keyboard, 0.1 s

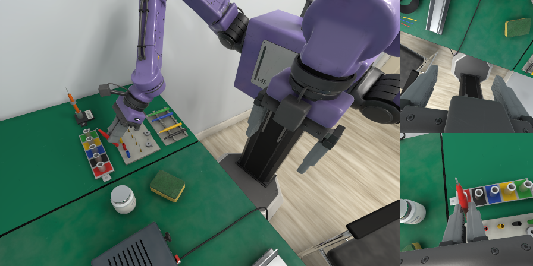R -231 475 395, -55 75 -37, -56 -1 83, 10. L 156 260 215, 0 100 0, -70 0 71, 94. Base. Camera 600, 6 74 67, 100 -7 0

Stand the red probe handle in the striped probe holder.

R> a9 f8 s8 k2 j3 x3
